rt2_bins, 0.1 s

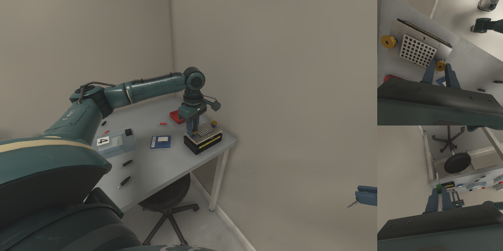R 409 -146 190, 21 67 -71, -95 32 2, 10. L 473 298 100, 1 0 -100, -100 9 -1, 25. Base. Head 36 37. Camera 100 51 458, 65 47 -60, 58 -81 0

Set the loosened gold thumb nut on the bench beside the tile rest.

0 128 128 128 128 128 128 254 128 128 130 128 128 128 212 128 128 128 128 128
